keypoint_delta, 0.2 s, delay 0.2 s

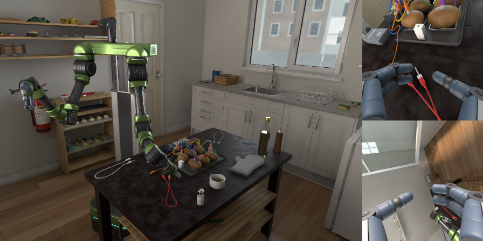R -749 326 1148, 37 53 -77, -17 85 50, 34, tips 0 -26 129, 12 24 131, -12 25 131. L -31 736 1238, 14 65 74, 82 35 -46, 34, tips 0 26 129, 12 -25 131, -12 -25 131. Base. Camera 1549, 1 32 95, 100 -2 0

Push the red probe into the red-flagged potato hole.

R500500500500496498499504502t500500500i500500500m500500500 L495513502491497504508503496t500495500i500505500m500505500 B500500500
